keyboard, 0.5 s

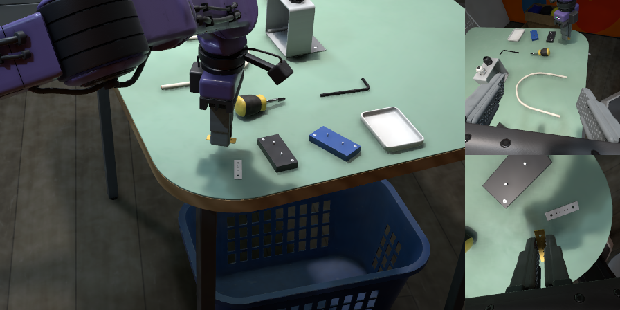R -1 706 946, 0 100 0, -18 0 -98, 12. L -181 479 1322, 57 51 -65, -82 30 -48, 94. Camera 746, 1 62 78, 100 -2 0

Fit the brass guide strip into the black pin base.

R> d33 r9 e21 x4
